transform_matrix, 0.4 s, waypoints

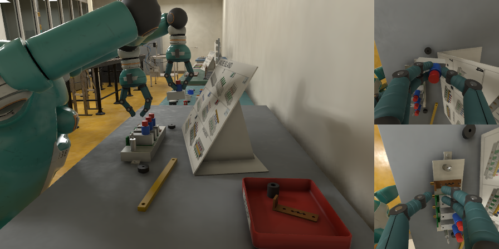R 364 125 97, 8 -2 -100, 95 -30 8, 17, tips 0 -18 145, 12 17 147, -12 17 147. L 525 201 169, 1 0 -100, 95 -30 1, 13, tips 0 15 145, 12 -15 147, -12 -16 147. Base. Camera 321 -855 317, 21 94 -27, 98 -22 -2
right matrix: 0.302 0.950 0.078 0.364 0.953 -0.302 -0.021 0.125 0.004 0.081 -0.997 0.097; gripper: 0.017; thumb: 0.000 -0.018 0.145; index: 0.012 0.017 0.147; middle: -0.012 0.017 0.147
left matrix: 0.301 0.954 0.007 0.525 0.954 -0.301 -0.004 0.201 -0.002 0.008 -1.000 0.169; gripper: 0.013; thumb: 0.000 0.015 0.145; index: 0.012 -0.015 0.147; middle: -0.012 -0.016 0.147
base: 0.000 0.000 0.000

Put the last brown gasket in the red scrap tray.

right matrix: 0.302 0.950 0.078 0.365 0.953 -0.302 -0.021 0.126 0.004 0.081 -0.997 0.049; thumb: 0.000 -0.017 0.145; index: 0.012 0.016 0.146
left matrix: 0.301 0.954 0.007 0.525 0.954 -0.301 -0.004 0.201 -0.001 0.008 -1.000 0.170; gripper: 0.000; thumb: 0.000 0.004 0.140; index: 0.012 -0.004 0.143; middle: -0.012 -0.005 0.143
